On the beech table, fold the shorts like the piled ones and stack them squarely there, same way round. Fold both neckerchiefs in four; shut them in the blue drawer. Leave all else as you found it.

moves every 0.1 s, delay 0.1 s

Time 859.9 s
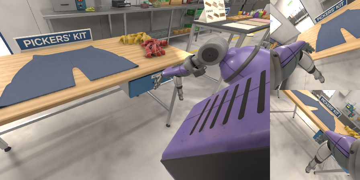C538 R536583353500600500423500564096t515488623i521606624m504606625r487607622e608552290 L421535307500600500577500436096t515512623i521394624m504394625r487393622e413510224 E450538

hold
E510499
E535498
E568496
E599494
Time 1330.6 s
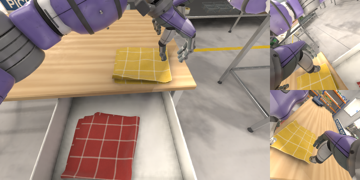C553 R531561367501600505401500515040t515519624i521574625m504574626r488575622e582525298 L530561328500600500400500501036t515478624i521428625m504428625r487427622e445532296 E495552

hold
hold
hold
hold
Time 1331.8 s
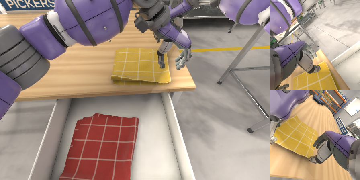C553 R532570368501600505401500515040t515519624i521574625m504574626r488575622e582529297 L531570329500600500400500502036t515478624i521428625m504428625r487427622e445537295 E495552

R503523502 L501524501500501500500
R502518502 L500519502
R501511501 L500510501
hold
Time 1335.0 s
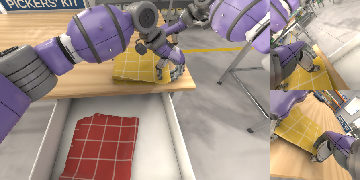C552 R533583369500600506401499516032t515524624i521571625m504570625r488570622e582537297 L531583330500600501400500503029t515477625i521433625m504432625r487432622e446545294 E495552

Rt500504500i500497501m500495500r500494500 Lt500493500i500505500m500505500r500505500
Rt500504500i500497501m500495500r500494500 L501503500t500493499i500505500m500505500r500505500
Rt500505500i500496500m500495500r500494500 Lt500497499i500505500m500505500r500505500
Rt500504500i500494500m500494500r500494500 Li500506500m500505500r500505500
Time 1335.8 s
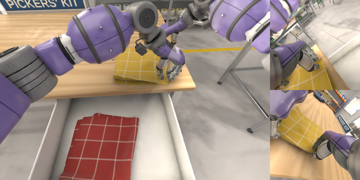C552 R533583369500600506401499516010t515535625i521563626m504557626r488554622e581537297 L531583329500600501400500503011t514472624i521446626m504446626r487446622e446545293 E495552

Rt500505499i500497499m500494499r500494499 Lt501499500i500507498m500506499r500506500
Rt500506500m500494500 Lt501490498i499506498m500503498
Rt500507499m500494499r500498500 Lt503474492i498514494m500507496
Lt505460483i497521489m501510494
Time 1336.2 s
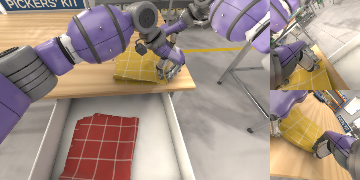C552 R533583369500600506401499516004t515537625i521560626m504552626r488548621e581537297 L531583329500600501400500503008t514473625i521450626m504450626r487452622e446545293 E495552

R501505500499500500500t501518493i500490497m500494496r500501500 L500503501t506461481i498523488m501511494
Rt503532485i499481493m501490494
Rt506541476i499477490m502487492 L500503500t506463481m500512493
Rt505540477 Lt506462481i497522488m500514494
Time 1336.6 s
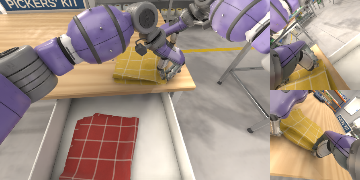C552 R534583369500600505401499516000t515540625i520555624m503551626r488548621e581537297 L531584330500600501400500503000t515466623i521453625m505450625r487453622e446545293 E495552

Lt506461480i497522487
Rm504487493 Lt506460480
Lm502513493
Rr500499500 L499504501499500501500
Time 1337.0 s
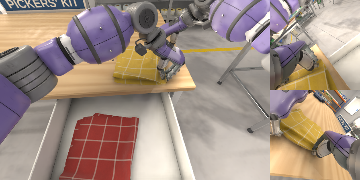C552 R534583369500600505401499516000t515542624i520554624m501551625r488548621e581537297 L531584330500600501400500503000t514467624i521453624m503452625r487453622e446545293 E495552

hold
hold
L499504500
hold
Lm500514493
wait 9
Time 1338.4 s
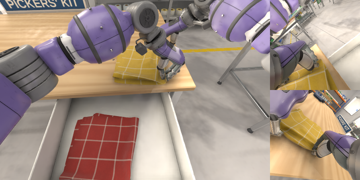C552 R533583369500600505401499516000t515542624i520555624m501551626r488547621e581537297 L531584330500600500400499503000t515467624i521453624m505451626r487453622e446545293 E495552

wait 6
R497496500500499499500 L497497500
R494489499 L495490499
R491481499500498500500i500480491 L493481498500499499500
R489475498500498500500 L492475498500498500500
R488474498500498500500m503488494 L491474498
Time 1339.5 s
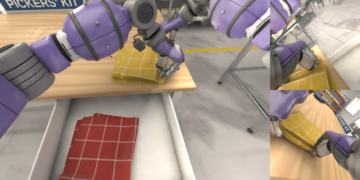C553 R531579369501600505401500514000t516543624i520555624m502549625r488547621e580535298 L529579329500600500400500503000t514467624i521454624m505451627r487453622e444543293 E495552

R488475498500498500500t505538478 L491474498499499500500
R490478498500498500500m502487493 L493477498
R494482499500499499500i500477489m500486492 L495482499499499500500
R496490499500499499500t502536478 L497491499500499500500
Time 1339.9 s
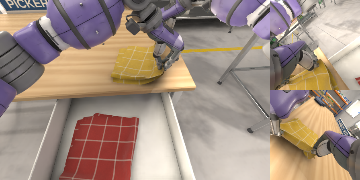C553 R527569368500600505401500511000t519545624i519558626m506550626r488547621e578530299 L526569328500600500400500501000t515467624i521454624m505451627r487453622e441538294 E495552

hold
L500500500
Ri499474488
Rm500496498
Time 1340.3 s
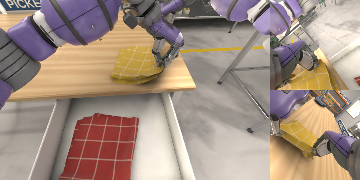C553 R526566368501600505401501510000t520547623i520560626m505541621r488547621e577529299 L525566328500600500400500500000t515467624i521454624m505451627r487453622e440537294 E495552

hold
hold
hold
R504504501 L503504501
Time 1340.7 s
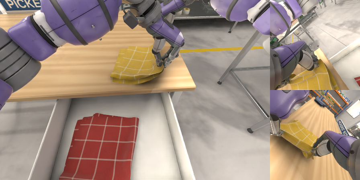C553 R526566368501600505401501510000t520547623i522560626m505540621r488547621e577529299 L525566328500600500400500500000t515467624i521454624m505451627r487453622e440537294 E495552

R508508501500501500500 L506508501500501500500
R512513501500502500500 L508513501500502500500
R513516501500502500500 L509515502500502500500e508504501
R514518502500502500500e508506496 L509517502500502500500e508505500
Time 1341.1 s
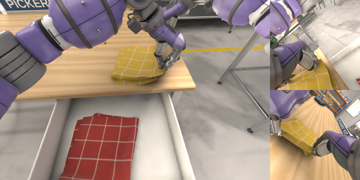C553 R529570368501600505401501512000t520547623i522560626m505540621r488547621e579530299 L527570328500600500400500502000t515467624i521454624m505451626r487453622e442539294 E495552

R513517502500502500500e507505496 L508517502500502500500e507507499
R513518501500502500500e507507496 L507518501500502499500e507509499
R512519501500503500500e507509496 L505519501500502500500
R510516501 L503516502501502500500
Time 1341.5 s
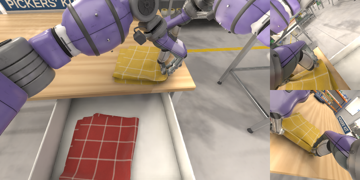C553 R535578369502600505401501515000t520547623i522560626m505540621r488547621e582534297 L531578329500600499400500505000t515467624i521454624m505451626r487453622e446542294 E495552

R507512500500501500500 L502512501501502500500
R504506500500501500500 L501507500
hold
hold
